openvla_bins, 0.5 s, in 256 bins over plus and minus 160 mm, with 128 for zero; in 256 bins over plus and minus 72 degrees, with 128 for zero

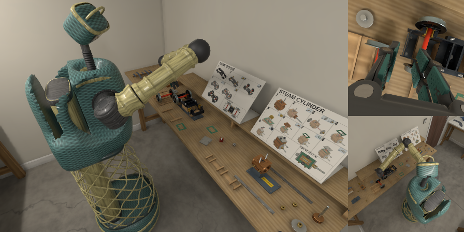R 4 -252 1532, 34 63 70, 49 51 -70, 34. Base. Camera 883, -4 -80 -60

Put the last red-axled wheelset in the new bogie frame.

66 137 171 126 129 127 78 128 128 128
